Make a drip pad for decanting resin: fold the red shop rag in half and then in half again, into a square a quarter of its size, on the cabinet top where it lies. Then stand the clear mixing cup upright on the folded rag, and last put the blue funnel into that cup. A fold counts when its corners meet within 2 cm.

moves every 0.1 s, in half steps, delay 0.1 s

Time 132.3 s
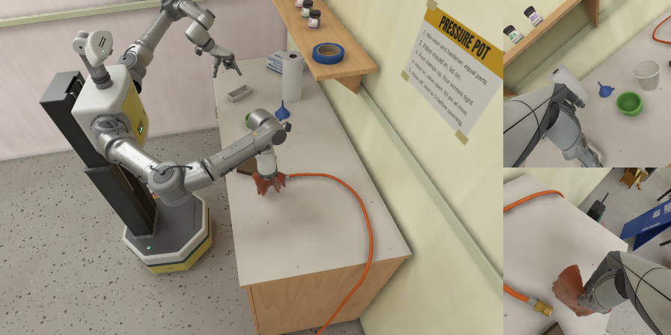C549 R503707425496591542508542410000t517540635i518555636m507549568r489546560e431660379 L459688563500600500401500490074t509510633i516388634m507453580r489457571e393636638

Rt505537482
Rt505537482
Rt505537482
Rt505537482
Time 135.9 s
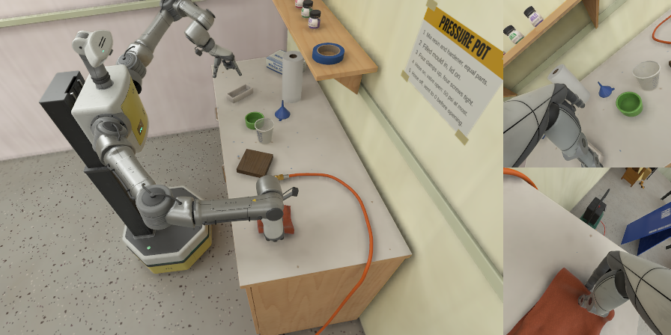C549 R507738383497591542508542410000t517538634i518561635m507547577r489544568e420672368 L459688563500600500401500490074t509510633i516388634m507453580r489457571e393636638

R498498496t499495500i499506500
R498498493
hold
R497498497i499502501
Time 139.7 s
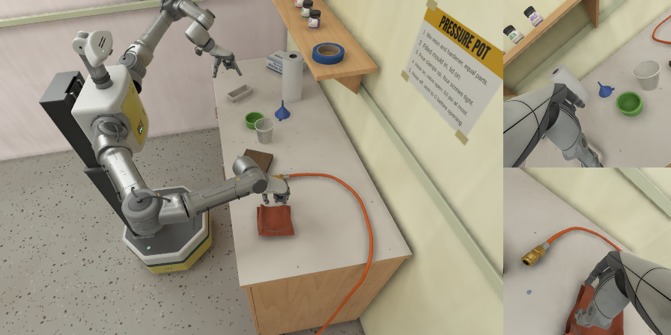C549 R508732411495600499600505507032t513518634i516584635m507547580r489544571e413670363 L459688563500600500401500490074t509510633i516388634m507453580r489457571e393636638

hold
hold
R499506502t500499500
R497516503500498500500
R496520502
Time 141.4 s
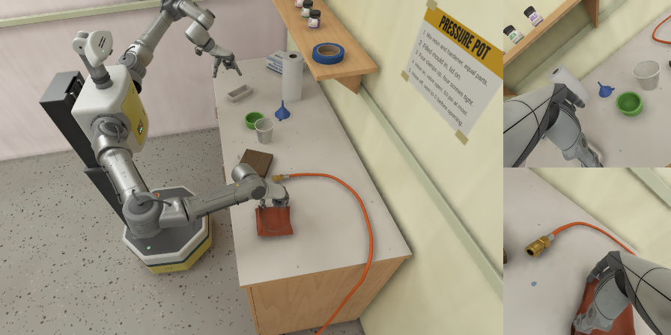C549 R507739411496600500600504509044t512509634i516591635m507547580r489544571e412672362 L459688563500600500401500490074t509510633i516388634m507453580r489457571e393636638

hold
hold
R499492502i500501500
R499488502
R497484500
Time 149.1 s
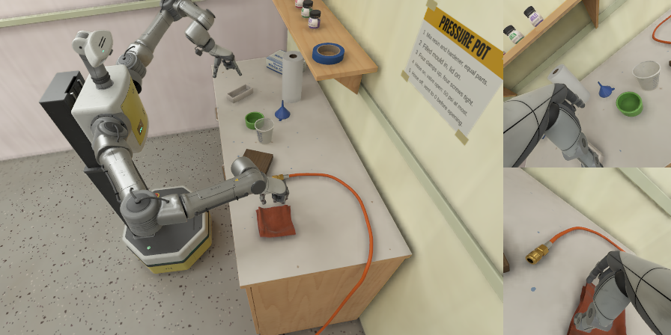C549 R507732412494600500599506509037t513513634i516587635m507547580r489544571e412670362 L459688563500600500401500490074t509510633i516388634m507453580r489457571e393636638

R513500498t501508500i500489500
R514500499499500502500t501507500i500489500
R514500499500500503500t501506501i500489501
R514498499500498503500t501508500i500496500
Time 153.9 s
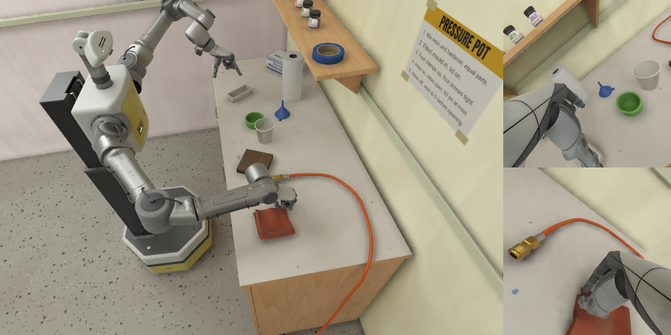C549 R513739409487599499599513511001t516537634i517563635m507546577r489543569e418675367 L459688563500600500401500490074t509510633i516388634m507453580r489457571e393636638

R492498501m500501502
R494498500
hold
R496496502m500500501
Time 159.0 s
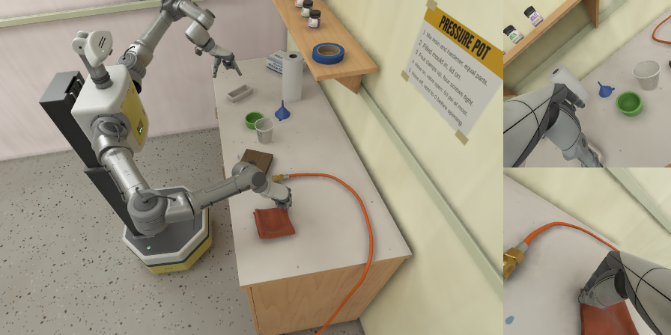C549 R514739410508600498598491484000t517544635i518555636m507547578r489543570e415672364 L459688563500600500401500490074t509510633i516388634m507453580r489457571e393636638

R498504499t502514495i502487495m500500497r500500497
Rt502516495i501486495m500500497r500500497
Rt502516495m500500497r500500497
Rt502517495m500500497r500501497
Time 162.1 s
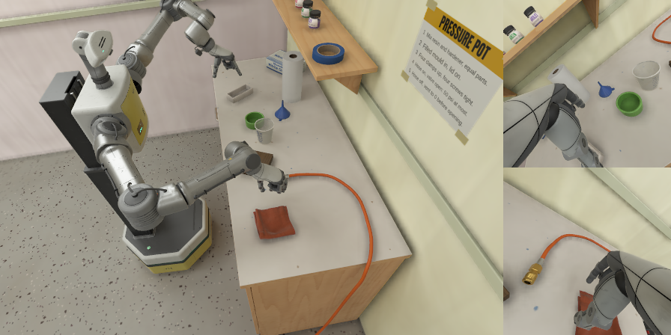C549 R506721417500600500599500489039t512513634i516589635m507547581r489543572e413664363 L459688563500600500401500490074t509510633i516388634m507453580r489457571e393636638

Rt497481499i506519500m499543550
Rt498484498i507515498m501556538
Ri505509498m502550517
Rm501528502
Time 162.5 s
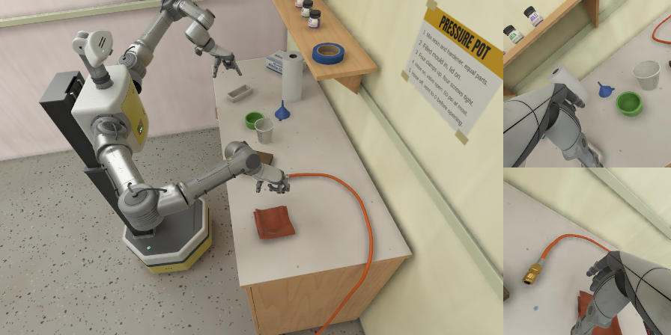C549 R506721417500600500599500489086t509494634i523609636m505584633r489543572e413664363 L459688563500600500401500490074t509510633i516388634m507453580r489457571e393636638

hold
Rm500504500
R497490513
R494478532
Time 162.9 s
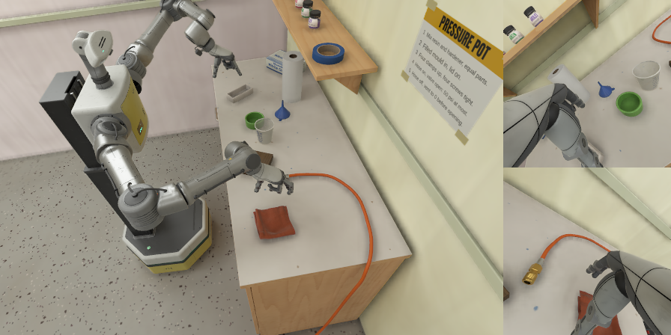C549 R506721417500600500599500489104t509490633i525612635m506612635r489543572e413664363 L459688563500600500401500490074t509510633i516388634m507453580r489457571e393636638

R491464558
R488454582500498500500
R487450599500496500500
R488454607500494500500
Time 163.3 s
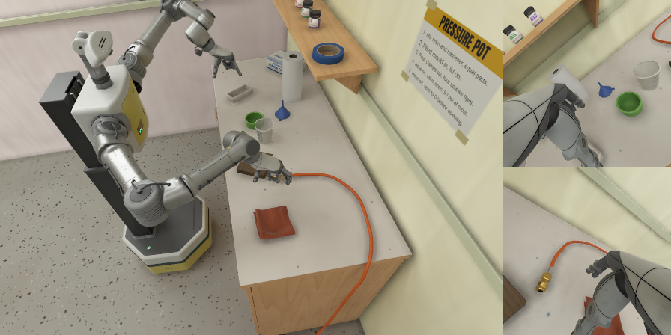C549 R504715427500600500599500489104t509490633i525612635m507613636r489543572e418663367 L459688563500600500401500490074t509510633i516388634m507453580r489457571e393636638

R488462610500490500500
R489472612500488500500
R489480612500484500500
R491488613500482500500
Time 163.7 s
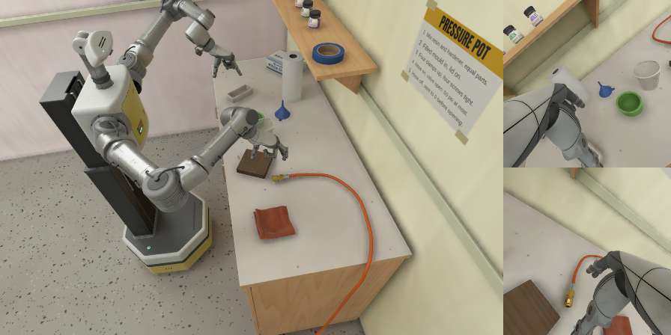C549 R503707450500600500600500496104t509490633i525612635m507613636r489543572e429662377 L459688563500600500401500490074t509510633i516388634m507453580r489457571e393636638

R493494614500480500500
R493498614500480500500
R493498614501480498500
R493500614501478498500
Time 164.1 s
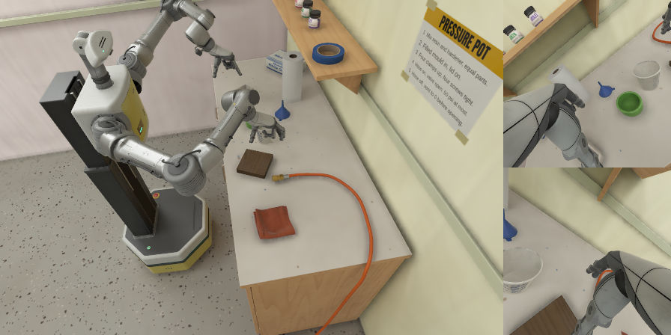C549 R501706474500600500600500509104t509490633i525612635m507613636r489543572e441662391 L459688563500600500401500490074t509510633i516388634m507453580r489457571e393636638

R492500611501478498500
R492500609500480500500
R495498593500484500500
R496500570501486498500
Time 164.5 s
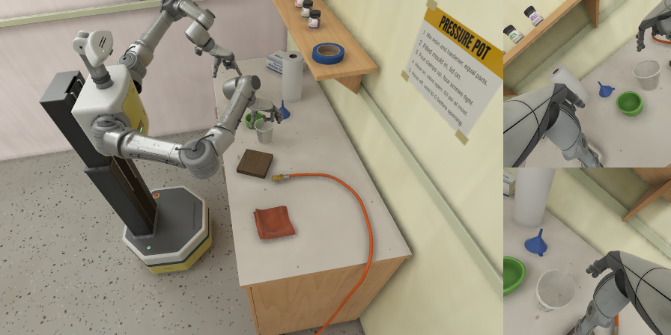C549 R500706497500600499597500524104t509490633i525612635m507613636r489543572e449663408 L459688563500600500401500490074t509510633i516388634m507453580r489457571e393636638

R496498539
R495498512
hold
hold
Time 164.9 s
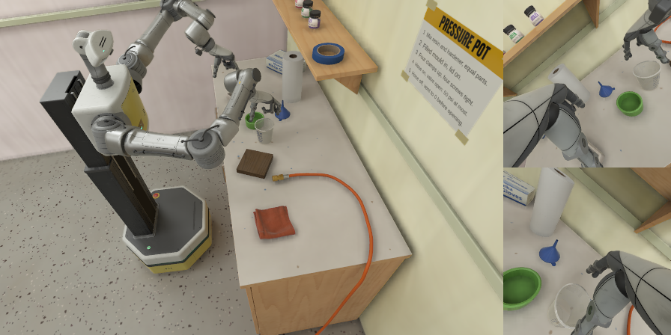C549 R500706508500600500595500530104t509490633i525612635m507613636r489543572e452663416 L459688563500600500401500490074t509510633i516388634m507453580r489457571e393636638

R498498499
hold
R498498499
hold
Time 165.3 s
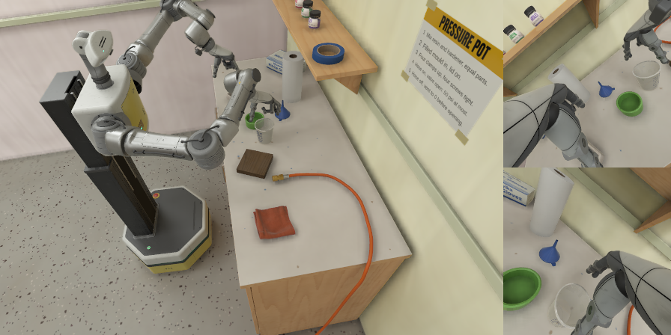C549 R500706508500600500595500530104t509490633i525612635m507613636r489543572e452664416 L459688563500600500401500490074t509510633i516388634m507453580r489457571e393636638

R498498496
hold
hold
R498502499
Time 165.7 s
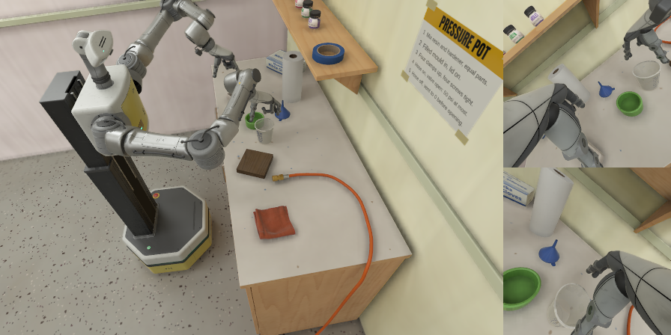C549 R500706508500600500595500530104t509490633i525612635m507613636r489543572e452664415 L459688563500600500401500490074t509510633i516388634m507453580r489457571e393636638

R497520500500498500500
R497540500
R497554500
R497556497
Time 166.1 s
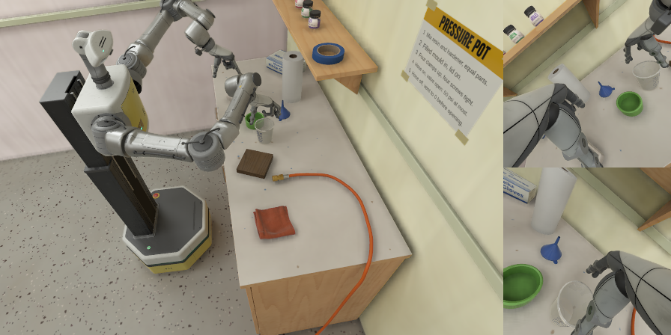C549 R500712508500600500595500531104t509490633i525612635m507613636r489543572e452666415 L459688563500600500401500490074t509510633i516388634m507453580r489457571e393636638

R497552497
R497542497
R498524499
R498506499
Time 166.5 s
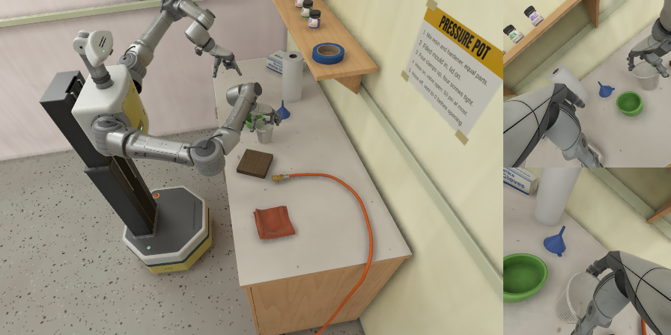C549 R500723508500600500595500531104t509490633i525612635m507613636r489543572e452672415 L459688563500600500401500490074t509510633i516388634m507453580r489457571e393636638

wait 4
R497498497
hold
hold
hold
Rt501505501i500497501m500497500
Rt501508501i500493501m500493500
Rt502511500i500490500m500490499
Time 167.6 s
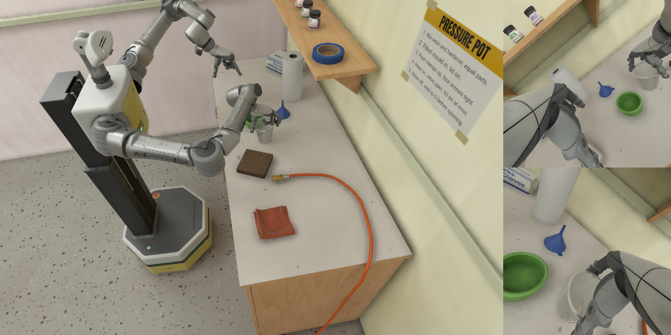C549 R500723508500600500595500531104t509491633i525612635m507612636r489543572e452672415 L459688563500600500401500490074t509510633i516388634m507453580r489457571e393636638

Rt502510500i500490500m500489500
Rt502509500i500491499m500490500
Rt501509500i500491500m500490500
Rt500501500i500490500m500490500
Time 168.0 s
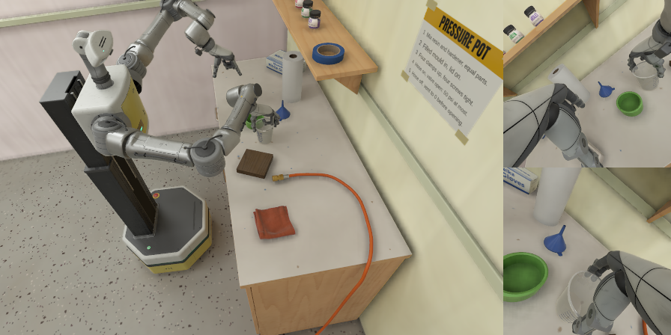C549 R500723508500600500595500531078t511504634i525599636m507599635r489543572e452672415 L459688563500600500401500490074t509510633i516388634m507453580r489457571e393636638

Rt500504500i500501500m500499500r500500499
Rt501511500i500501500r500500497
Rt501513500m500501499
Rt501511500i500496500m500496499r500500497
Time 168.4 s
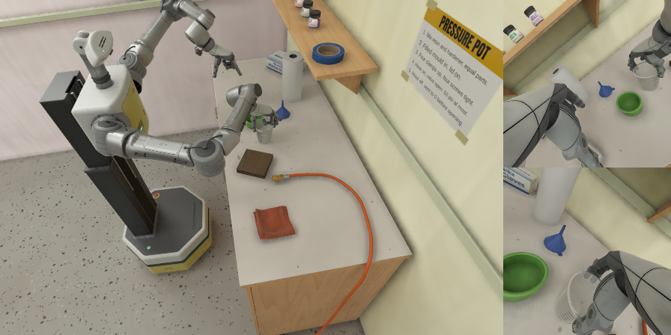C549 R500723508500600500595500531076t511505634i526597635m507597635r489543570e452672415 L459688563500600500401500490074t509510633i516388634m507453580r489457571e393636638

Rt500508500i499493500m500493499r500500497
Rt500508500r500500497
Rt500508500m500493500r500500497
Rt500509500i500495500m500494500r500501497
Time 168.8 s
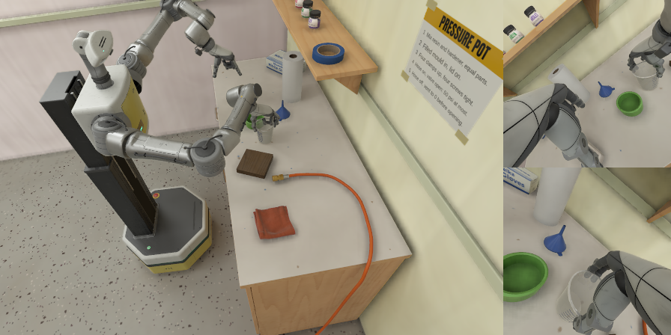C549 R500723508500600500595500531074t511507634i526597635m507597635r489543566e452672415 L459688563500600500401500490074t509510633i516388634m507453580r489457571e393636638

R497486497t500510500m500495500r500501497
R498466496t500510500r500501497
R500448479t500510500i499496501r500501497
R500440450t500510500
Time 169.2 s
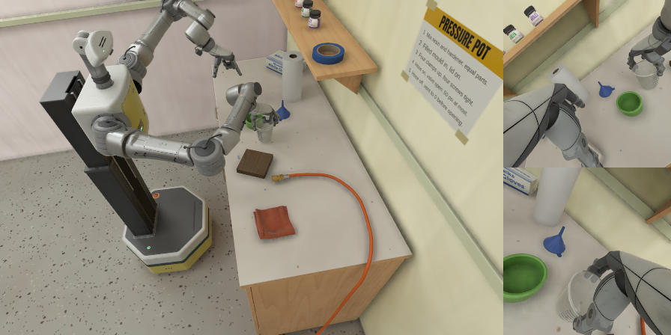C549 R500720507500600500595500531074t511506634i526596635m507597635r489545563e452671415 L459688563500600500401500490074t509510633i516388634m507453580r489457571e393636638

R502448420500502503500t500510500r500501499
R504460399500504503500t500510500r500502499
R505476389500508500500t500510500
R505488386500510500500t500510500
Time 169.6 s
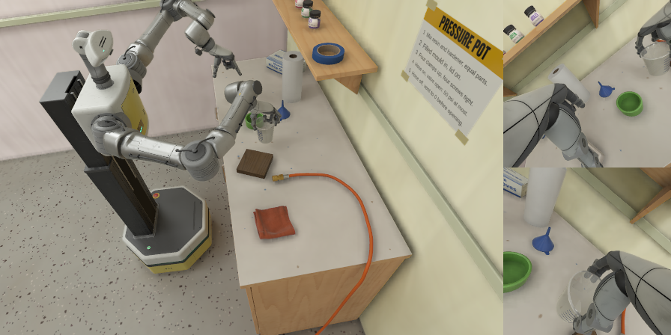C549 R501710493500600500595500530074t511506634i525597636m507597635r489546560e447665403 L459688563500600500401500490074t509510633i516388634m507453580r489457571e393636638

R503494388500514500500t500510500
R503498388499516502500t500510500
R503500385499516502500t500510500
R505500386500516500500t500510500
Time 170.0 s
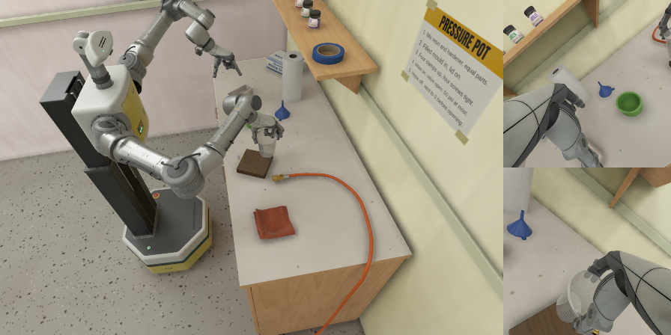C549 R502708469500600500598500521074t511506634i525597636m507597635r489547560e437663386 L459688563500600500401500490074t509510633i516388634m507453580r489457571e393636638

R505498386500516500500t500510500
R503500388499518502500t500510500
R503500388499518502500t500510500
R503500388498516499500t500510500
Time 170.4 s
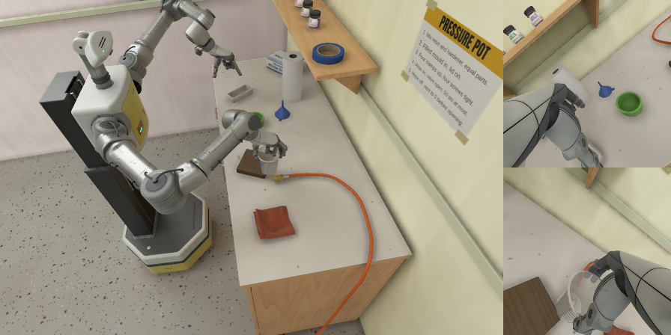C549 R503709445499600500600501509074t511506634i525597636m507597635r489547560e425662373 L459688563500600500401500490074t509510633i516388634m507453580r489457571e393636638

R505500386500516500500t500510500
R505500386500518500500t500510500
R504502393500516500500t500510500
R503504400498514499500t500510500
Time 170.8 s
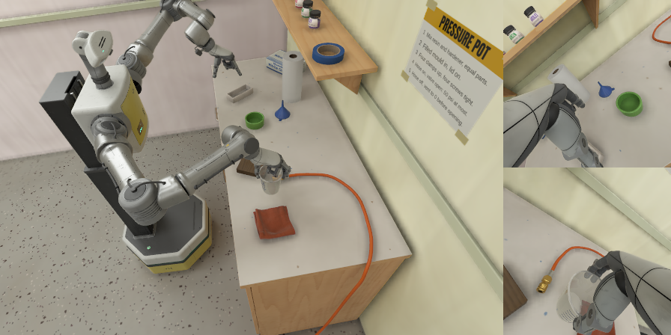C549 R504709422499600501600501496074t511506634i525597636m507597635r489547560e413660364 L459688563500600500401500490074t509510633i516388634m507453580r489457571e393636638

R502508410498510499500t499510500
R501514425t499510500
R500518438t499510500
R501518449500502500500t499510500i500496500
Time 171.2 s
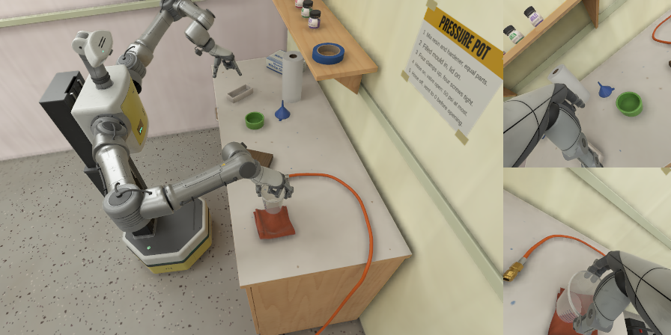C549 R505711402500600500599500490074t511506634i525597636m507597635r489547560e405659360 L459688563500600500401500490074t509510633i516388634m507453580r489457571e393636638

R500512466t499510500
R497504485t499510500
R498498499498500499500t499510500
Rt499510500
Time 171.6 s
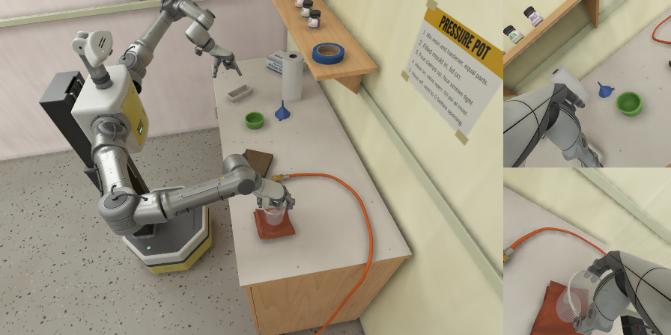C549 R506714394499600501599501489074t511506634i526597636m507597635r489547560e402660358 L459688563500600500401500490074t509510633i516388634m507453580r489457571e393636638

Rt499510500
R497502500t499510500
R497510500t499510500
R496518502t499510500
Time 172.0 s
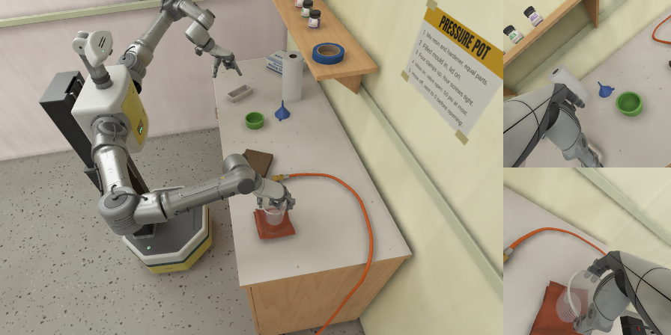C549 R506714394500600500599500489074t511506634i526597636m507597635r489547560e402660358 L459688563500600500401500490074t509510633i516388634m507453580r489457571e393636638

R497522503t499510500
R497522503t499510500
R499520502t499510500
R499514502t499510500
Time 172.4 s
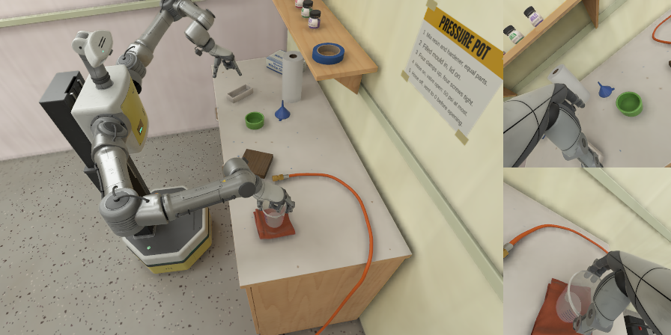C549 R506719394500600500599500489074t511506634i526597636m507597635r489547560e403661358 L459688563500600500401500490074t509510633i516388634m507453580r489457571e393636638

Rt499510500
Rt499510500
Rt499510500
Rt499510500
Rt499510500
Rt499510500
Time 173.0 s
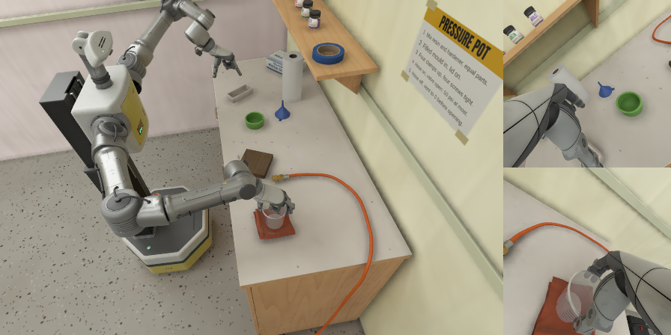C549 R506721394500600500599500489074t511506634i526597636m507597635r489547560e403662358 L459688563500600500401500490074t509510633i516388634m507453580r489457571e393636638

R496496505t499510500
Rt499510500
Rt499510500
Rt499510500
Rt499510500
Rt499507500i500497500m500496500
Rt500502500i500499500m500499500
Rt500499500i500501500m500501500
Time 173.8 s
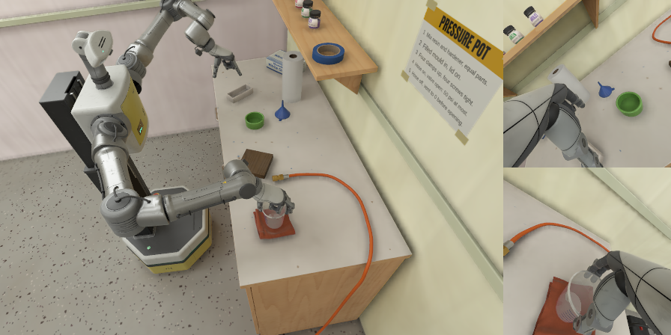C549 R506721395500600500599500489074t511506634i526597635m507597635r489547560e403662358 L459688563500600500401500490074t509510633i516388634m507453580r489457571e393636638

hold
Ri500501500m500501500
Rt500499500i500501500m500501500
Rt500497500i500503500m500503500
Rt499492500i500507500m500506500r500498503
Rt498490500i500509500m500509500r500499505
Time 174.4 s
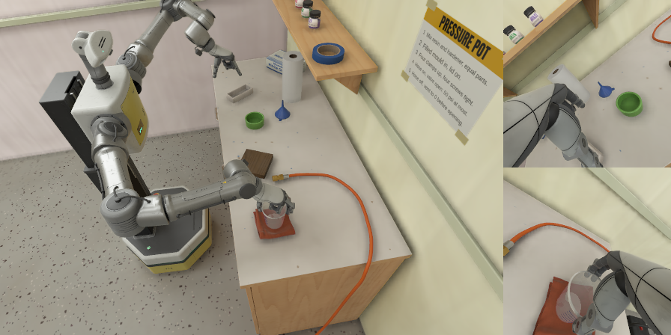C549 R506721395500600500599500489081t511503634i526600636m507600635r489547560e403662358 L459688563500600500401500490074t509510633i516388634m507453580r489457571e393636638

Rt498490500i499507500m500510500r500499506
Rm500506500r500499506
Ri500503500r500499505
Ri500502500r500498504
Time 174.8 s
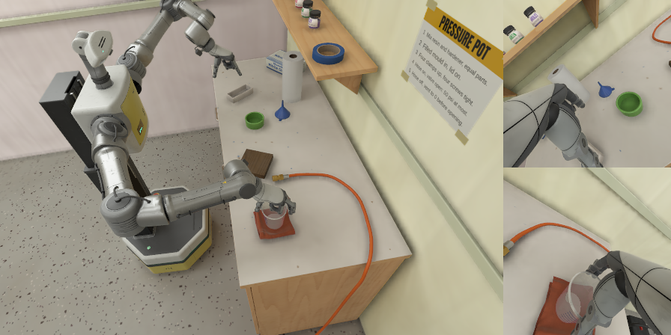C549 R506721395500600500599500489103t509491633i525610635m507611635r489545568e403662358 L459688563500600500401500490074t509510633i516388634m507453580r489457571e393636638

Rr500499503
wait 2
Li501500500m500500501
Li503500500m499499512
Li506500500m498489534
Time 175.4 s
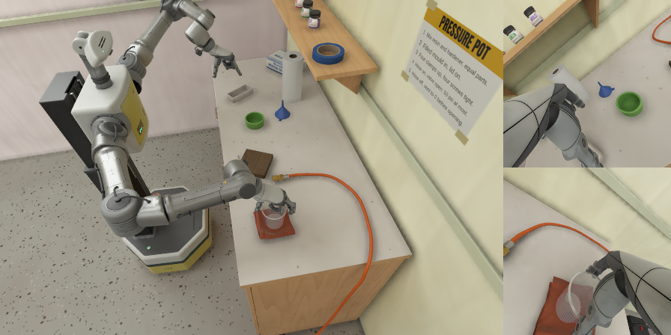C549 R506721395500600500599500489103t509491633i525611635m507611635r489544571e403662358 L459688563500600500401500490074t509510633i516388634m507453580r489457571e393636638

Li507498500m499459550
Li506496499m500444541
Lm502453519
Lm502471503
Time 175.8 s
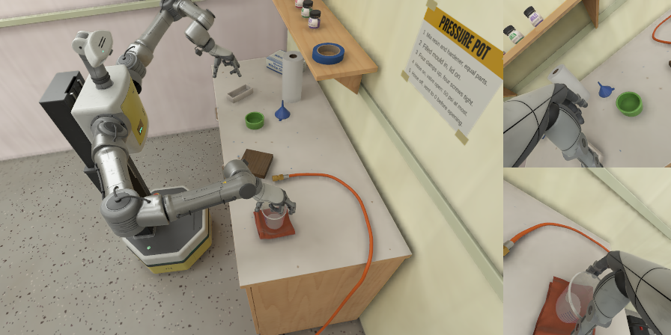C549 R506721395500600500599500489103t509491633i525611635m507611635r489544571e403662358 L459688563500600500401500490091t509510633i524390636m505417632r489457571e393636638

Lm501487499
hold
R499486502 L507502501t501495501i501501500m500507500
R499466502 L523508498t501491501i501504500m500512501
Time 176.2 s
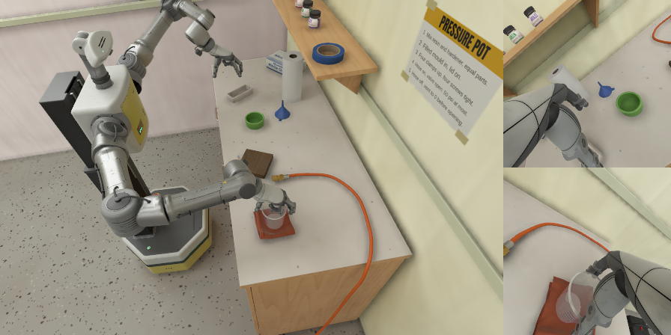C549 R506721395500600500599500489103t509491633i525611635m507611635r489544571e403662358 L459688563500600500401500490104t509510633i525390636m507388635r489457571e393636638

R498444506t500499499i500502499m500502500 L545516493t502489500i500506499m500513500
R495426512500498500500 L566524490500498500500t502490500i500504498m500510500
R490426533500496500500 L580528489t502491500i500503498m500510500
R483438567500494500500t500499500 L588530488t502490500i500504499m500510500
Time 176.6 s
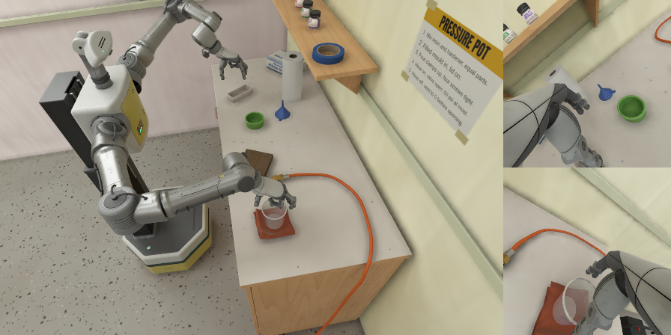C549 R506711396500600500599500489103t509491633i525609636m507612635r489544571e403659358 L468691561499600500401499489081t511498634i525399636m507402635r489457571e400638635

R478454591500490500500 L591532488t502489500i500507500m500511500
R474462601500488500500 L591532488500498497500t502489500i500510500m500511500
R475466604500488500500 L590530487t502490500i500511500m500511500e556522456
R475466604500490500500 L591530485500498497500t502491500i500511500m500505500
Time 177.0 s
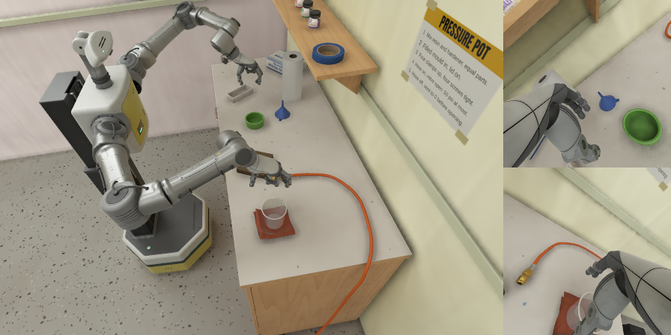C549 R502701412500600500600500496104t509490633i525608636m507612635r489544571e407657361 L487698558499600500401499489058t513486634i525406635m507416635r489457571e412644628

R475466604502490501500e548490533 L591532485t501492500i500511500m500505500
R474464601502490501500 L591532485500498497500t500498500i500511500
R474466601500488500500 L588530488t500498500i500505500
R474468601500488500500 L586528489500498497500t500501500i501500500
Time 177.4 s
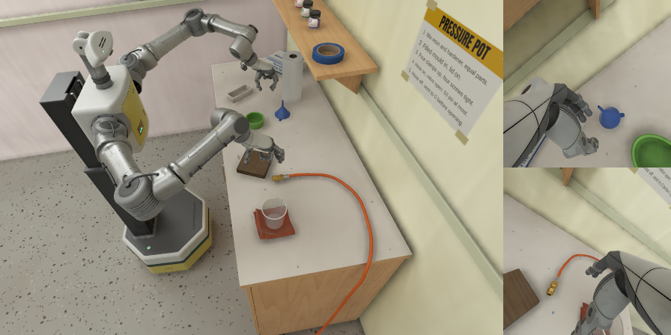C549 R496693436500600500600500504104t509490633i525608636m507612635r489544571e418654368 L509706555499600500401499487037t514476634i525422635m507424636r489457571e425650614

R477472586500490500500 L572524490t500495499i500501499m500503499r500500499
R483478564 L553518493t500500501i500502500m500500499r500500501
R488486539502496501500 L531510495t500499500i500501500m500501500r500500501
L511502499t500494499i500503500m500502500r500500499
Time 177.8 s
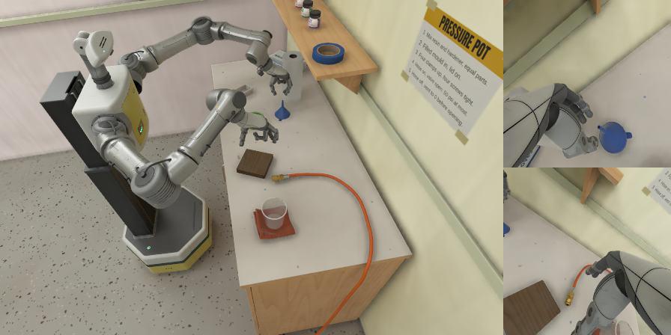C549 R493689451500600500600500509104t509490633i525608636m507612635r489544571e424653374 L522710553498600500401498487034t515474634i526423635m507426635r489457571e431654607

Lt500499500i500499500m500499501r500499500
Li500501500r500499500
L497498500m500498500r500500501
R499498502
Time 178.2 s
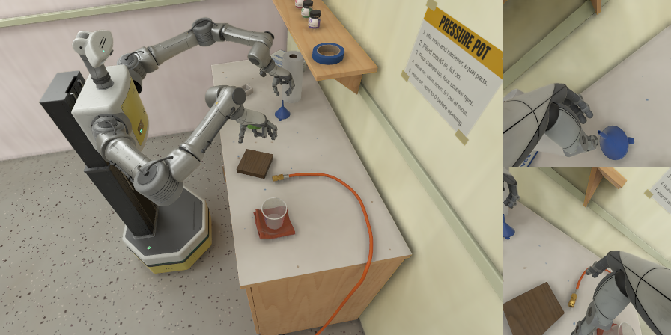C549 R492688453500600501599500510104t509490633i525608636m507612635r489544571e425653375 L524711552500600500401500487033t515473634i526424635m507425636r489456571e432655606

hold
L498498499
hold
L498498499
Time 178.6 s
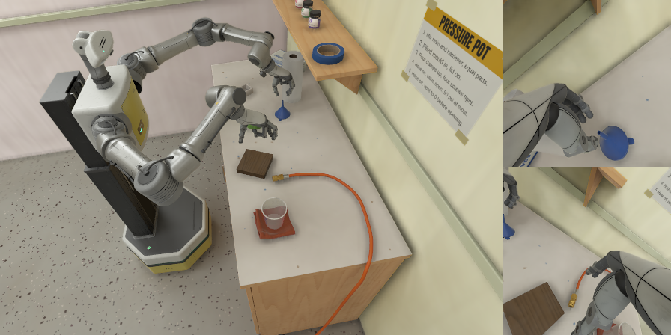C549 R493688453500600501599500510104t509490633i525608636m507612635r489544571e425653375 L524711552500600500401500487033t515474634i526425635m507425635r489456572e432655606

hold
hold
L496516502t500498500i500501500m500501500
L496534502498498499500t500496499r500500499
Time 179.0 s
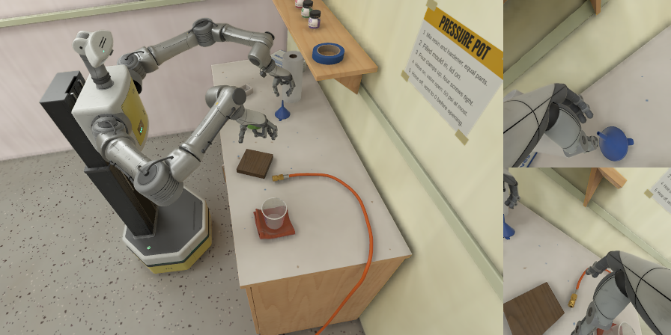C549 R493688453500600501599500510104t509490633i525608636m507612635r489544571e425653375 L524711552500600500401500487033t515474634i526425635m507425635r489456572e432655606

L496548502t501492498i499503499m500503499r500500497
L499552502t500499500i500499500m500500501r500500499
L499548502t500497500i500501500m500501500
L497538503t500495499i500503500m500503499r500499498
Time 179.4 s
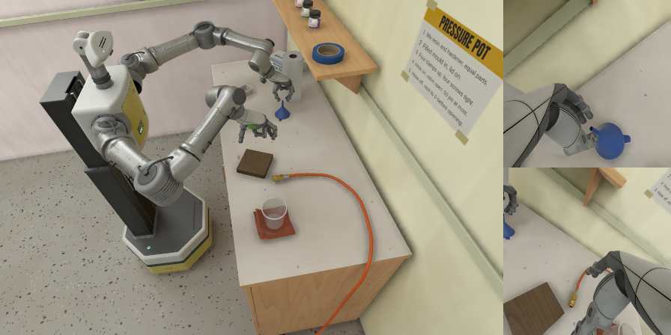C549 R493688453500600501599500510104t509490633i525608636m507612635r489544571e425653375 L524720552500600500401500486026t516468633i525427635m507426635r489456570e433659606

L496522502t499503501i500501501m500501500r500500501
Lt499505501
Li500498500m500498501
hold
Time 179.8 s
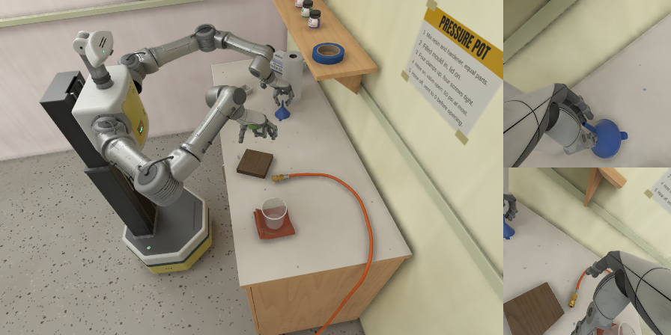C549 R493688453500600501599500510104t509490633i525608636m507612635r489544571e425653375 L524726552500600500401500486027t515470634i525427636m507427635r489456570e433662606

Lt500497500i500503500m500502500
Lt501494500i500504500m500505500
Lt501494500i500505500m500505500
Lt501495500i500505500m500505500
